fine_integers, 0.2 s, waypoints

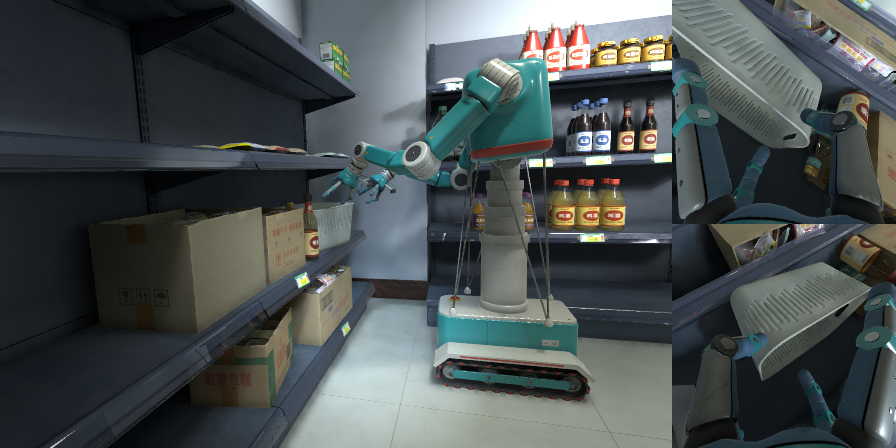R 577 -197 660, 69 40 -61, 55 27 79, 51, tips 0 -33 123, 96 0 109, 0 32 123, -96 0 108. L 624 65 677, 60 -22 -77, -72 25 -64, 52, tips 0 33 123, 96 0 109, 0 -33 123, -96 0 109. Camera 176 1565 772, 29 -95 -13, -96 -29 -4
57741,-19703,65998,12895,21318,10803,5145,0,-3252,12318,9582,0,10856,0,3233,12323,-9640,0,10843,62420,6455,67718,-15234,21502,-7849,5193,0,3268,12333,9617,0,10865,0,-3264,12325,-9606,0,10850

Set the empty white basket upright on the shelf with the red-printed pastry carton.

done
